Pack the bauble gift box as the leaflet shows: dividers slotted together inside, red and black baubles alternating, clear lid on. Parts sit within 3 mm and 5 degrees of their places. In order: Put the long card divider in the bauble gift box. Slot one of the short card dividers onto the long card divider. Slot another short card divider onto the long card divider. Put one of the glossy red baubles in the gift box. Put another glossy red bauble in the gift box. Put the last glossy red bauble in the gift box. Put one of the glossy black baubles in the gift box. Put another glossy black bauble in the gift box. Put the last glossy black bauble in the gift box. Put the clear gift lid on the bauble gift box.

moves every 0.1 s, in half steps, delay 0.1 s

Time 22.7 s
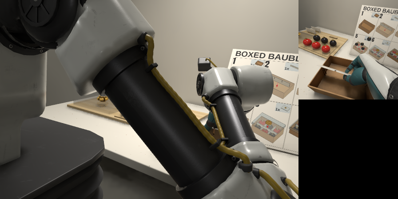C515 R540562418459587528550496586000t515536625i517553624m506544566r491542555l479540552e533552310

hold
hold
R498524504
R498516504
R498510504
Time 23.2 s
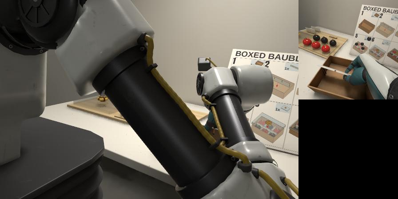C515 R540562418458587527550497586000t515536625i517553624m506544566r491542555l479541552e534551310

R497502502
R497494502
R498488504
R496482505
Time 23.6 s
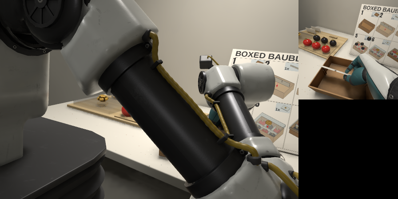C515 R540561418457586527550498586000t515537625i517553624m506544566r490542557l479540553e536549309

R495482503
R496486500
hold
hold
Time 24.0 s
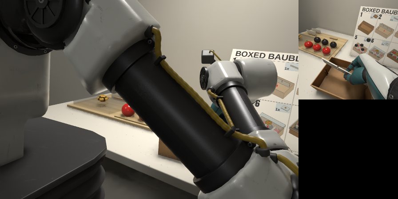C515 R540559418455585527550499586000t515539625i517554625m506544566r490541559l479540554e538546308

hold
hold
R498496504496498498500
R498494504491496496500
R498492504485496495500
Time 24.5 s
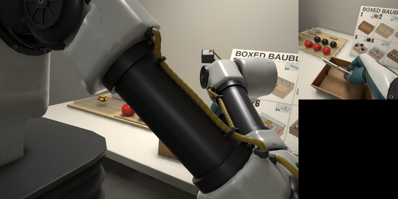C515 R540559418456586524549501587000t515539625i517554625m506544566r490541559l479540554e537549311

R498492504482494495500
R498492504484494493500
R498492504484494493500t500506498i501495498
R497492502484496493500
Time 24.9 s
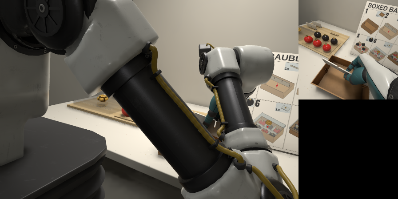C515 R540558418459590513546509588000t515539625i517554625m506544566r490541559l479540554e533556324

R497494502485496495500
R497498502484496493500
R497502502484494493500
R497502502486494492500
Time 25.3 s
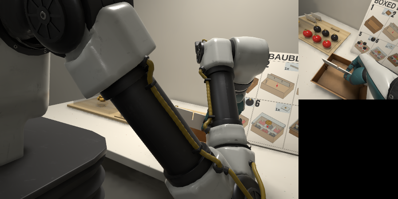C515 R540558418462592502544517588000t515539625i517554624m506544566r490541559l479540554e528561338

R496504500489494493500
hold
hold
R499496498499500498500
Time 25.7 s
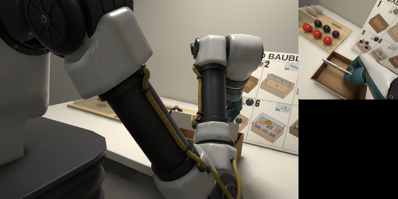C515 R540559418465593496542520588000t515539625i517554624m506544566r490541559l479540554e525563344

hold
hold
R497498502
hold
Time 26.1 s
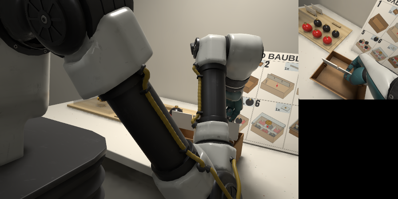C515 R540559418465594496543520588000t515539625i517554624m506544566r490541559l479540554e524563344

hold
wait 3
R496496498
hold
hold
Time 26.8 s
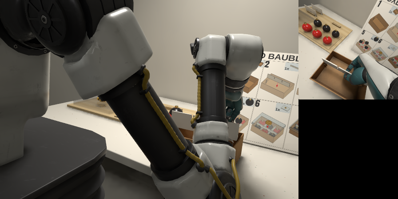C515 R540559418465594496543520588000t515539625i517554624m506544566r490541559l479540554e524563344

hold
R498500497
R498504497497502499500
R496506498
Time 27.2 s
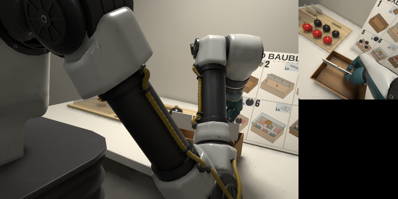C515 R540559417465594495543521588000t515539625i517554624m506544566r490541559l479540554e524564344

R496506500497500499500
R497506499496500500500
R498506501
hold
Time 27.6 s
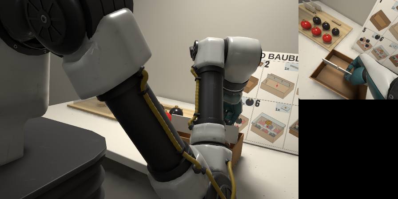C515 R540561417465593493543523587000t515539625i517554624m506544566r490541559l479540554e522564345

hold
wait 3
R497498499
R498502501499500503500
R498504501
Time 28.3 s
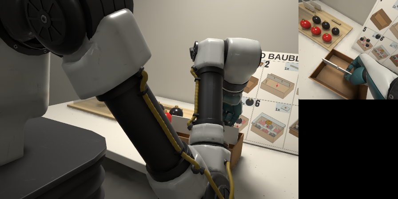C515 R540562417465593493543523587000t515539625i517554624m506544566r490541559l479540554e522565345

R498506501
R496506500
R496506500
R497506499
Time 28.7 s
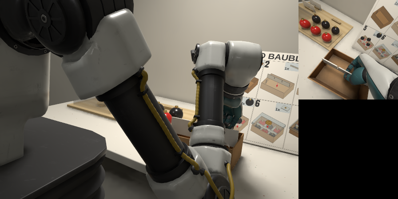C515 R540564418463593493543524587000t515539625i517554624m506544566r490541559l479540554e521565345

R497506499
R497504499
hold
hold
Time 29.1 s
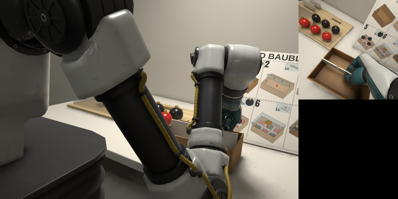C515 R540565418463593493543524587000t515539624i517554624m506544566r490541559l479540554e521566344

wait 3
R498498501
R498504501499498503500
R498508501
R497508499
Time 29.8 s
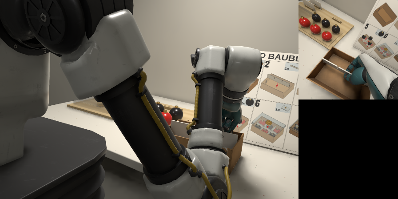C515 R540566418462592492542525587000t515539625i517554624m506544566r490541559l479540554e521566344

R497508499
R497508499
R497508499
R497508499
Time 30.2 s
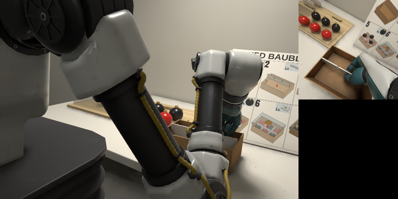C515 R540569418462592492542525587000t515539625i517554624m506544566r490541559l479540554e520566343

R497508499
R497508499
R498508501
R498508501
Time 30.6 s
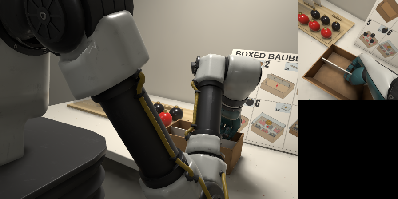C515 R540571418462592492542525587000t515539625i517554624m506544566r490541559l479540554e519567342

R496508500
R496508500
R497506499
hold
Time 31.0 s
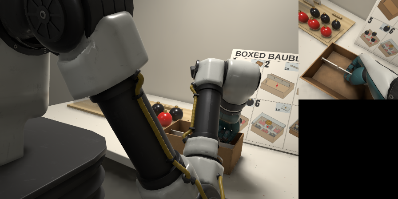C515 R540573418462592492542525587000t515539625i517554624m506544566r490541559l479540554e517568342

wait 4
Rt500503499i500497499
Rt500501500i500499500
Rt500498500i500502500
Rt500496500i500504500
Rt500495500i500505500
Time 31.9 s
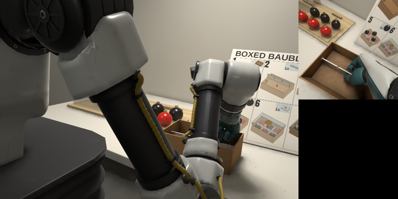C515 R540573418462592492542525587000t515537625i517555624m506544566r490541559l479540554e517568341

Rt500495500
Ri499502501m500500502r500500502l500500502
Ri499502501m500501504
R497492499m500501504
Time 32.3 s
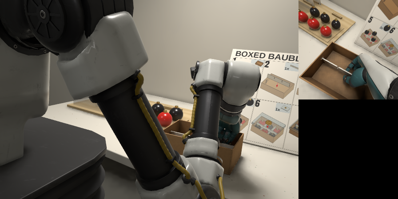C515 R540573418462592492542525587004t515532625i516559625m506544568r490541560l478540555e517568341

R497486499i499502500m500501503r500500503l500500502
R497474499m500500502
R497460499m500500502l500500502
R497448499504502500500r500500502l500500502
